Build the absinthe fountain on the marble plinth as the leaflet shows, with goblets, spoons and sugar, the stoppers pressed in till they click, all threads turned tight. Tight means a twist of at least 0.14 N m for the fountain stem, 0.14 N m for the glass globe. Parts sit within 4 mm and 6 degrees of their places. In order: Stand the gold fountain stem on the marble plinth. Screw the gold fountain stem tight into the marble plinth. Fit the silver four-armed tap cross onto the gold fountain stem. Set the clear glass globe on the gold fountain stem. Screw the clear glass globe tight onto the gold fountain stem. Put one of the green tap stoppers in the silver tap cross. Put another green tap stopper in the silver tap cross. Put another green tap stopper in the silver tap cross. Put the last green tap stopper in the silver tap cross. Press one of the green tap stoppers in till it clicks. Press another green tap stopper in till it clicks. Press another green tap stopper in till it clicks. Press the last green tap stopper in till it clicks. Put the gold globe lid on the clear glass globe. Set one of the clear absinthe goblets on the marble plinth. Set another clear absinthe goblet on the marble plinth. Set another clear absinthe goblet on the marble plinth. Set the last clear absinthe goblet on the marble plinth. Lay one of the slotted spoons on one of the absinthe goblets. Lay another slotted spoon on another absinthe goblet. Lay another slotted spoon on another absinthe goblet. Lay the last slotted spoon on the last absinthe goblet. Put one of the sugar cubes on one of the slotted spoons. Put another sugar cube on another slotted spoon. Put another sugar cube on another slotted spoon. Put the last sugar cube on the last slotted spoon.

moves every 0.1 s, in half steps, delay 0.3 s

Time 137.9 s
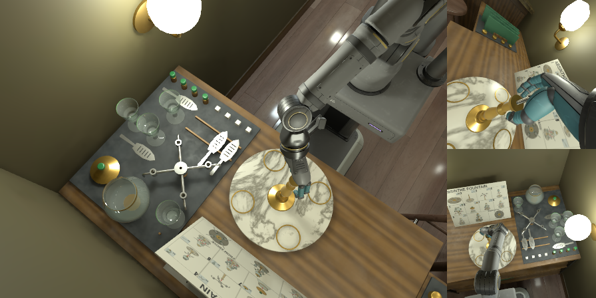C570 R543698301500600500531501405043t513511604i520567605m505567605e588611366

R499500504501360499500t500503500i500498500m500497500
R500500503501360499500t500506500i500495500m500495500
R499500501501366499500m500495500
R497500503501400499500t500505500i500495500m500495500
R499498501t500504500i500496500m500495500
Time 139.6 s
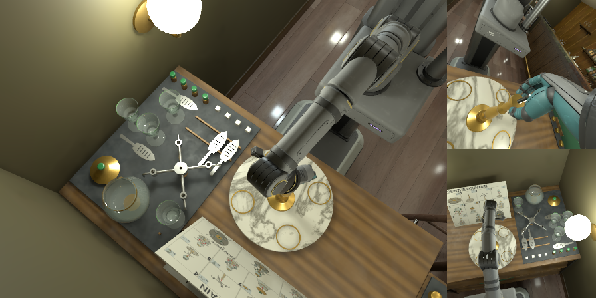C570 R543698301500600500596500528026t513520604i520559605m505558605e571635346

R500500500500600500500t500512497
R500498500500626500500t501512497e525430553
R500498500499638499500
R500498500499642499500
R500498500499642499500t501514497i499494499m500492498
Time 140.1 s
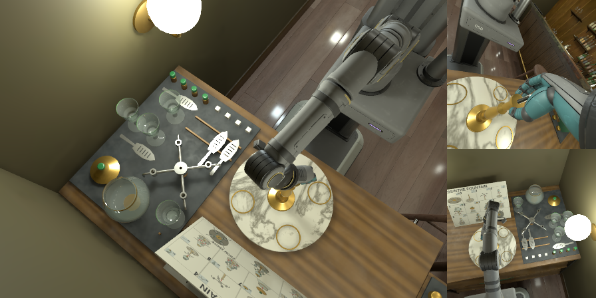C570 R543698301500600500600500505025t513520604i520558605m505558605e571631349

R499498499500642500500t502516496i499493498
R499498499500642500500m500492497
R497500500500642500500t502517495
R499500501500638500500
R499500501500630500500
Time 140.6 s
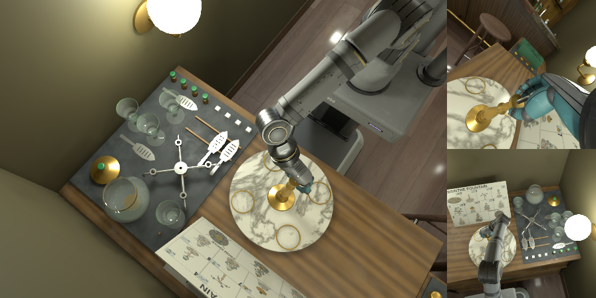C570 R543698301500600500560500420025t513519604i520557605m505557605e581616361

R499500501500622500500
R499500501499606501500e557488509
R499500499499592501500
R499500499499580501500
R497500497500578503500e570512456
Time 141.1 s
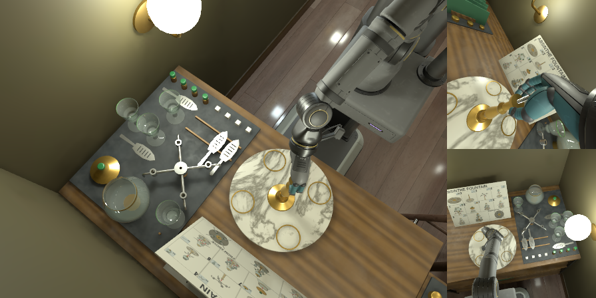C570 R543698301501600501471501404025t513520604i521558605m506558605e594608371

R497500497501588501500
R497498497503602503500
R496496499503618506500e631574392
R496496499503630506500
R496496499503638506500
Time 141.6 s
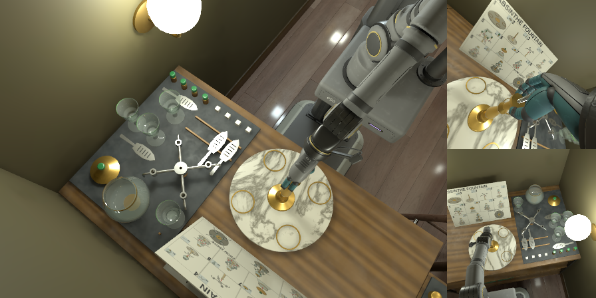C570 R543699301502600499421501439025t513521604i521558605m506558605e607608366

R497498500503640506500
R497498500503642503500
R497498500503642503500
R497500500503642500500
R499500501503642500500
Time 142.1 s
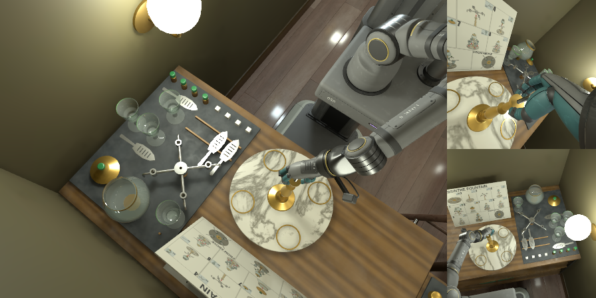C570 R542698301501600499401502512025t513519604i520557605m506557605e627625344

R499500501504642498500t504517496
R499500501504642498500
R499498501504612498500
R499498501504568498500
hold
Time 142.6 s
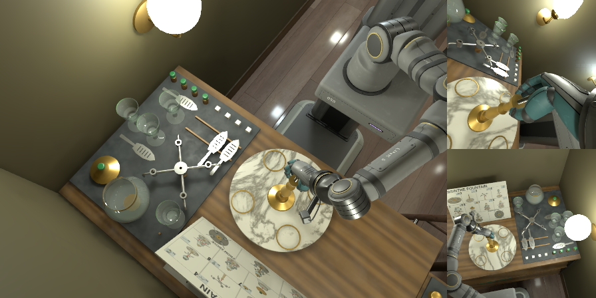C570 R542698301499600498455502590025t512520604i520557605m506558605e614643329

hold
hold
R497498503501500499500
Rt503511498i499495499m500494499
R499500501501498499500t501503500i500499500m500499500
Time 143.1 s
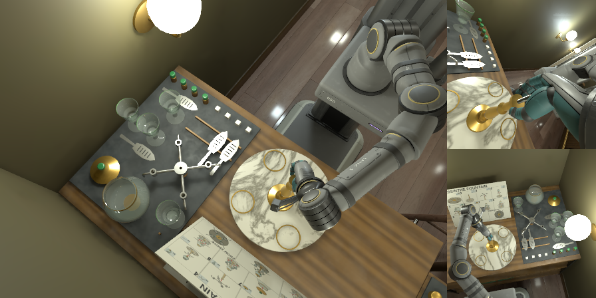C570 R543698301499600500513500599025t513520604i520558605m506558605e601648327

Rt500499500i500501500m500501500
R499500501500496500500t500499500i500502500m500502500
R499500501500496500500t500499500i500502500m500502500
R499500501500496500500t500498500i500503500m500503500
R499500501500482500500t500493500i500507500m500507500
R499500501500444500500t500493500e554488503
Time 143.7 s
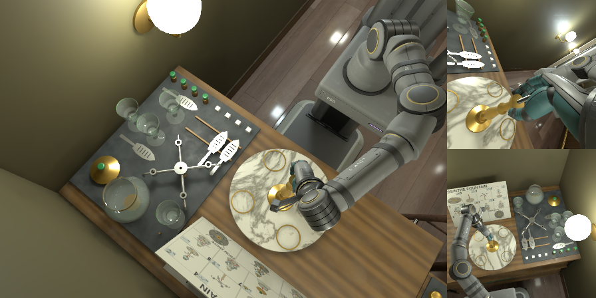C570 R543698301500600500513500599028t513518605i521559605m506559606e600648327

R499498499500406500500t500495500i500505500
R500498500500378500500
R500496500500366500500
R499498501500360500500
R499498501501358501500i499500500e586422572
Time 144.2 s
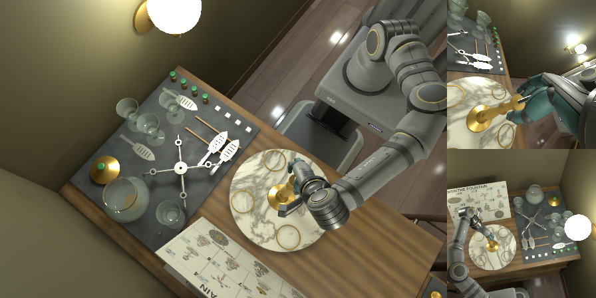C570 R542699301500600500488500599042t512511605i521566605m506567606e607646327

R499498501501358501500
R501500501501358501500
R501500501501358501500
R501502501500360500500
R500504500500366500500
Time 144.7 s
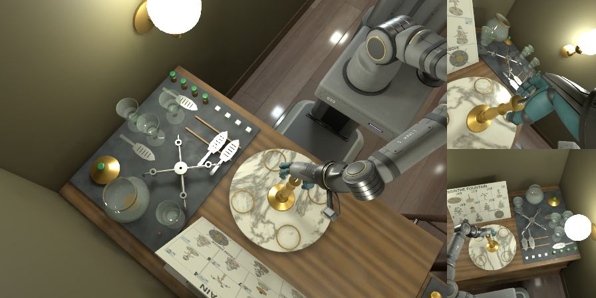C570 R542698301501600499412501548044t512511605i520567605m506567606e626632338

R500504500497374500500
R500498497496392502500
R500490497496410502500
R497486497497424503500
R496488499497430503500
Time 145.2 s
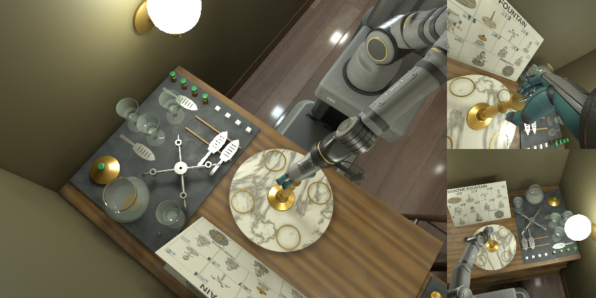C570 R543700301502600502410502457044t512511605i520567605m506567606e614611359

R497492500499426501500
R499496499497414500500
R500496497497402500500e457510488
R498496496496388499500
R498496496496374499500
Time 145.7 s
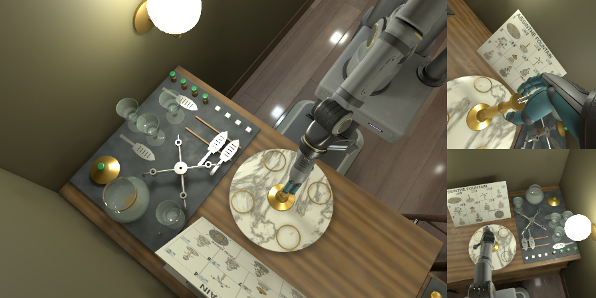C570 R543699301500600501447501415044t512511605i520567605m506567606e598607372

R496498499496366499500
R496500502497360500500
R497500503499360499500
R499500504499360499500
R499500504501360499500
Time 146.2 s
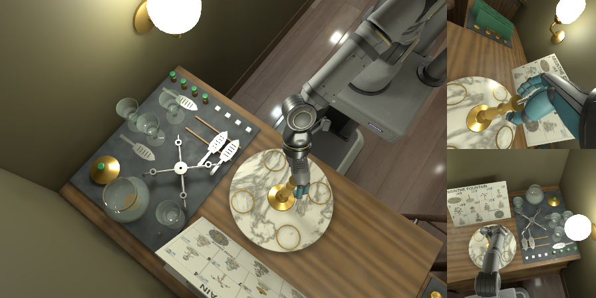C570 R543698301500600501521501402044t512511605i520567605m506567606e587611367

R500500503501360499500t500502500i500498500m500497500
R499500504501360499500t500505500i500495500m500494500
R497500503501366499500t500505500e479576437
R499498501501400499500t500505500i500495500m500494500
Rt500505500i500495500m500494500
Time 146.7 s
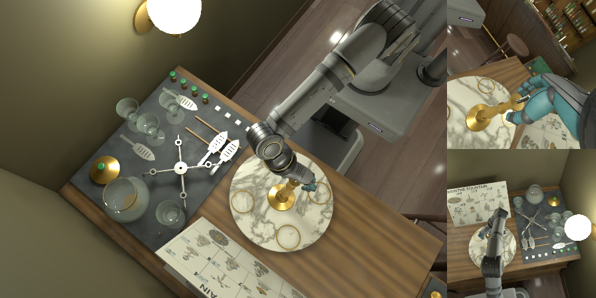C570 R543698301500600500593500464043t512511605i520567605m506567606e573624355

R500498500500476500500t500504500i500496500m500494500
Rt500505500i500496500m500499499
Rt500500499i500495500
Rt500503499i500499500m500496499
Rt501509498i500497499m500492498
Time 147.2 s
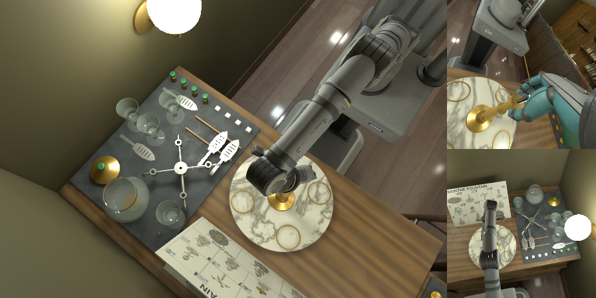C570 R543698301500600501597500526029t513518605i520559605m506559606e570634347

R499498501500498500500t501515497i499494498m499490497
Rt501514497
R499498501500496500500
R499498501500496500500t501510498i500495499m500493498
R499498501500496500500
R499500501500516500500
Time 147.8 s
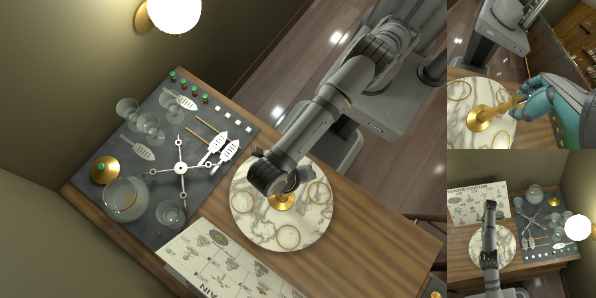C570 R543698301500600500596500527026t513520604i520558605m505558606e570635347

R499500501500558500500t500510498
R500500500500600500500
R500498500500628500500t501511498i499495499
R500498500500638500500t501513497i499494499m500491497
R499498499499642499500t501511498i499496499m500493498
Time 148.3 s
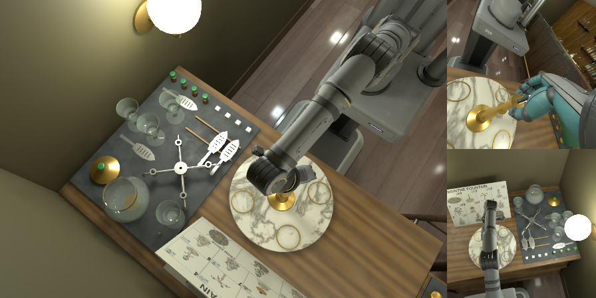C570 R543698301500600500597500525026t513519604i520558605m505558606e570633348

R499498499499642499500t501512497i499495499m500492497e564426561
R497500500499642499500t502515496
R497500500500642500500t502516496i499494498m500491497
R497500500500642500500
R499500501500638500500
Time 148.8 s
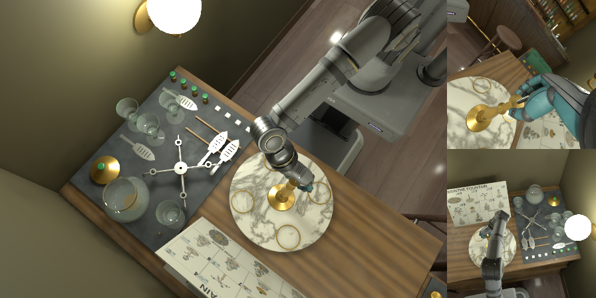C570 R543698301500600500575500434026t512519604i520557605m506557606e577619360

R499500501500630500500m499492497
R499500501500622500500
R499500501499606501500e558488507
R499500499499590501500
R499500499499578501500
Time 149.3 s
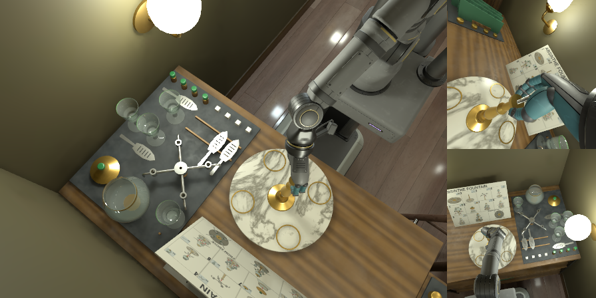C570 R543698301500600501496501400025t513519604i520557605m506557605e592609370

R499500499500576503500e567508458
R499502499501586501500
R496500499502600504500
R496498499502616504500
R496496499503628506500
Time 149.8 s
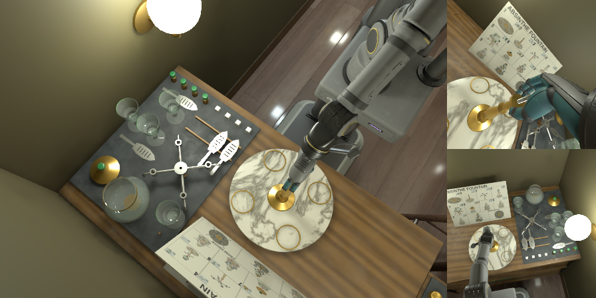C570 R543699301502600500430501429025t513520604i520558605m505558605e603607369

R497496497503636506500
R499498499503640506500
R499498499503642503500
R497500500503642503500
R499500501503644500500
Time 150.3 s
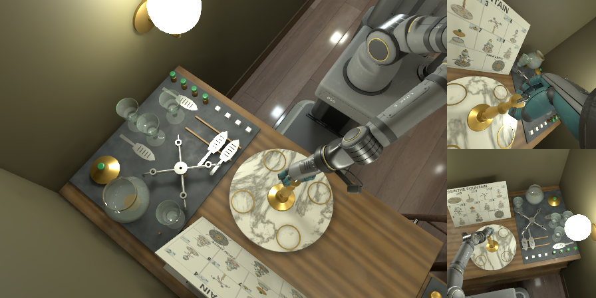C570 R543699301502600499400502490025t513520604i520558605m505557605e625620349

R499500501503644500500
R499500501504642498500
R499500501504642498500
R499500501504614498500
R499500501504572498500
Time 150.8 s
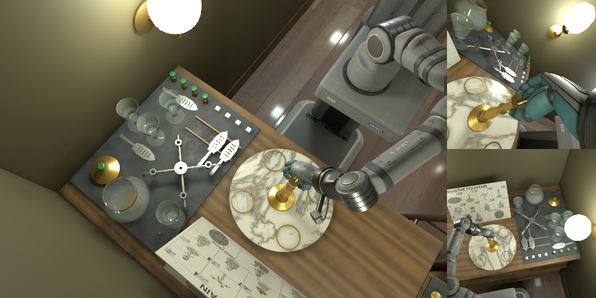C570 R542698301500600498437501578025t512519604i520557605m505558605e619640331

hold
hold
hold
hold
R499498501501498499500t503511497i499495499m500493498
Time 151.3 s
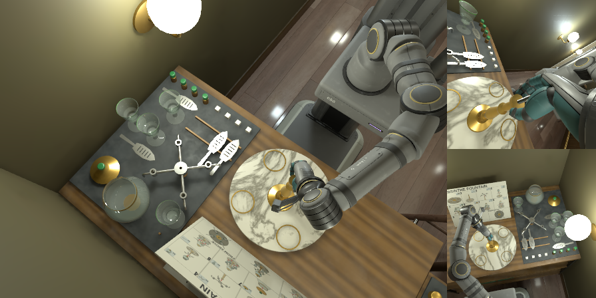C570 R542698301499600499512501599025t511520604i520558605m505558605e601648327

Rt501503500i500499500m500498500
R499498501501496499500t500499500i500501500m500501500
Rt500499500i500501500m500501500
R499500501500496500500t500499500i500502500m500502500
R499500501500488500500t500498500i500503500m500503500
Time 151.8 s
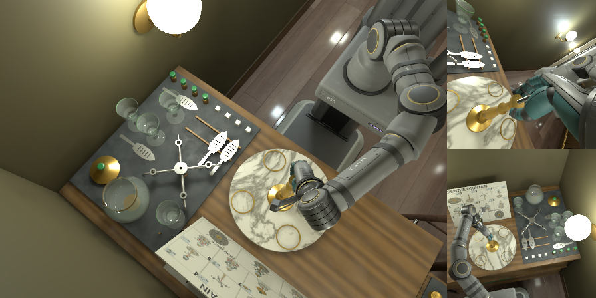C570 R542698301500600500513500599026t512519604i520558605m505558606e601648326

R499500501500454500500t500494500i500506500m500507499
R499500499500412500500t501493500i500507500m500507499e583476510
R500498500500382500500t501495500
R500498500500366500500
R499498501501360501500
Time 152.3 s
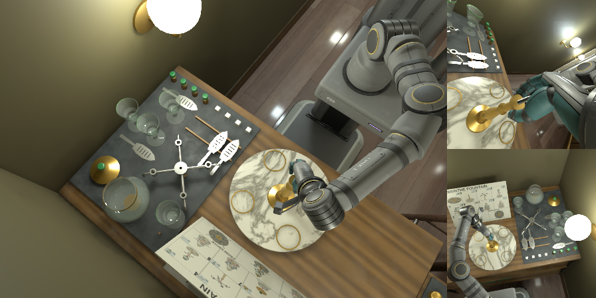C570 R542699301500600500499500600037t511514604i520563605m505564605e603647327

R499498501501358501500
R499498501501358501500
R501500501501358501500
R501500501501358501500
R501502501500360500500
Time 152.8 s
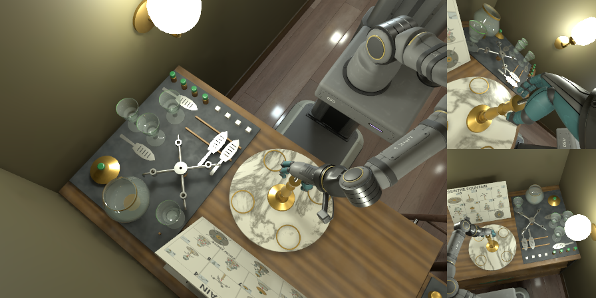C570 R542698301500600499420501560044t512511604i520567605m505568605e623636334

R500504500500366500500
R501504499499372499500
R500500497497388500500
R500492497496406502500e399462584
R497486497494424503500
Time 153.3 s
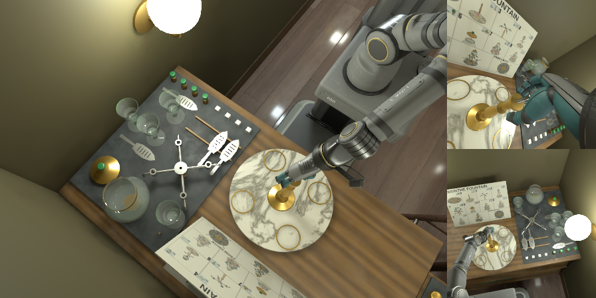C570 R543699301501600501405502468044t512511604i520567605m505568605e620615354

R497488500497432503500
R497492500499430501500
R497494500499418501500
R499496499497406500500
R498496496496392499500
